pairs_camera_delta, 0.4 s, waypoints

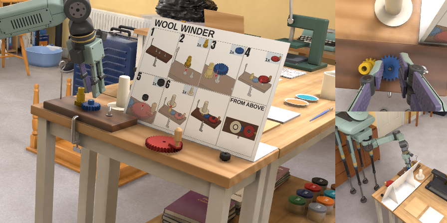R -208 -67 1446, 9 82 56, 85 24 -48, 25. Base. Camera 467, 10 -95 -29

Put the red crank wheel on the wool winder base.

position x=+54 y=-21 z=-64 rotation rx=+4.0 ry=+11.2 rz=-3.2 grip=+41 | base forward=+0 left=+0 turn_left=+0.0
